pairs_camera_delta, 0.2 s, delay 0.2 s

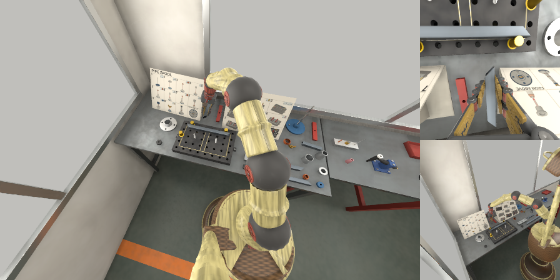R -27 -204 1029, -13 46 88, -96 -28 1, 25. Base. Camera 890, 0 -49 -87

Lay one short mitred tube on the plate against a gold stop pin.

position x=-3 y=+5 z=-85 rotation rx=-1.2 ry=+5.9 rz=-3.2 grip=-12 | base forward=+0 left=+0 turn_left=+0.0
